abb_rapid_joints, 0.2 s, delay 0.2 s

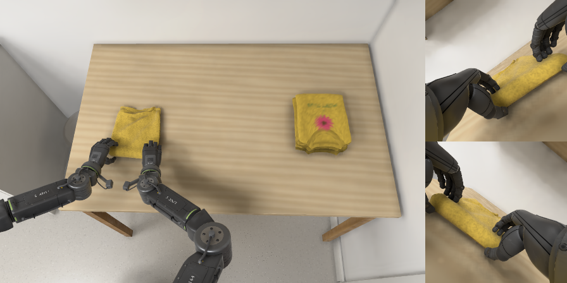R joints 63 27 -95 79 -5 -42 102, 661 -66 826, 44 18 -88, 89 5 45, 35, tips 13 15 104, 18 63 105, 3 64 105, -11 64 102, -23 66 92. L joints 63 26 -94 77 -7 -42 102, 666 62 826, 45 -18 -87, -88 5 -47, 37, tips 12 -14 105, 18 -64 106, 4 -64 106, -11 -65 103, -23 -67 92. Torso joints 721. Base. Camera 221 -361 1952, 40 6 -91, 6 -100 -4
T_ROB_R: MoveAbsJ [63.4,26.9,-94.9,78.7,-5.5,-42.3,102.0], vmax, fine, tool0;
T_ROB_R: g_MoveTo 35.5;
T_ROB_R: Set_thumb [12.7,15.3,104.2];
T_ROB_R: Set_index [17.6,63.1,105.4];
T_ROB_R: Set_middle [3.1,63.6,104.8];
T_ROB_R: Set_ring [-10.7,63.9,102.4];
T_ROB_R: Set_little [-23.1,65.8,91.7];
T_ROB_L: MoveAbsJ [62.8,25.9,-94.2,77.1,-7.2,-41.6,102.5], vmax, fine, tool0;
T_ROB_L: g_MoveTo 37.3;
T_ROB_L: Set_thumb [12.2,-14.0,104.9];
T_ROB_L: Set_index [17.8,-64.1,105.6];
T_ROB_L: Set_middle [3.5,-63.8,105.6];
T_ROB_L: Set_ring [-10.8,-64.6,102.5];
T_ROB_L: Set_little [-23.5,-66.7,91.6];
Set_torso [720.5];
Set_base [0.0,0.0,0.0];

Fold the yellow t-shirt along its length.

T_ROB_R: MoveAbsJ [62.9,26.5,-94.7,77.7,-6.0,-41.8,102.3], vmax, fine, tool0;
T_ROB_R: g_MoveTo 35.3;
T_ROB_R: Set_thumb [12.9,15.2,104.2];
T_ROB_R: Set_index [17.7,63.5,105.4];
T_ROB_R: Set_middle [3.1,63.7,104.7];
T_ROB_R: Set_ring [-10.7,63.7,102.4];
T_ROB_R: Set_little [-23.0,66.1,91.7];
T_ROB_L: MoveAbsJ [62.3,25.4,-94.0,76.0,-7.7,-41.1,102.8], vmax, fine, tool0;
T_ROB_L: g_MoveTo 37.2;
T_ROB_L: Set_thumb [12.1,-14.3,104.9];
T_ROB_L: Set_index [17.8,-63.9,105.5];
T_ROB_L: Set_middle [3.5,-63.7,105.6];
T_ROB_L: Set_ring [-10.8,-64.4,102.5];
T_ROB_L: Set_little [-23.4,-66.5,91.7];
Set_base [0.1,0.0,0.0];
